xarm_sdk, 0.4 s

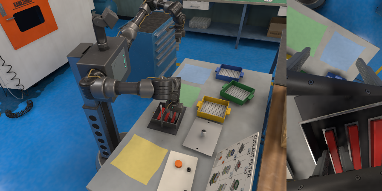R 477 -36 32, 0 0 -100, -99 14 0, 26. L 436 460 309, 0 0 -100, 0 100 0, 110. Base. Camera 619 -991 1041, -26 72 -64, 96 26 -9
right.set_servo_cartesian([476.8, -36.4, 31.8, 179.8, 0.0, -97.8])
right.set_gripper_position(204)
left.set_servo_cartesian([436.2, 459.8, 308.8, -180.0, 0.0, -179.9])
left.set_gripper_position(850)
base.move(0.0, 0.0, 0.0)

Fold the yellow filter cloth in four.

right.set_servo_cartesian([476.9, -36.1, 63.6, 179.8, 0.0, -97.8])
left.set_servo_cartesian([440.0, 438.0, 309.3, -179.9, 0.0, -185.7])
base.move(0.1, 0.0, 0.0)
